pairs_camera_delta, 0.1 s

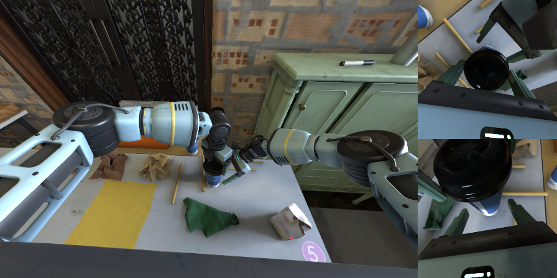R 56 154 635, -75 59 28, -29 -68 67, 88. L 26 105 574, 0 70 71, 70 51 -50, 95. Base. Head 3 45. Camera 628, 0 -71 -71

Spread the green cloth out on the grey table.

R: position x=+0 y=+1 z=+0 rotation rx=-0.1 ry=+0.1 rz=+0.1 | L: position x=-1 y=+0 z=+0 rotation rx=+1.0 ry=+0.7 rz=-0.7 grip=-6 | base forward=+0 left=+0 turn_left=+0.0
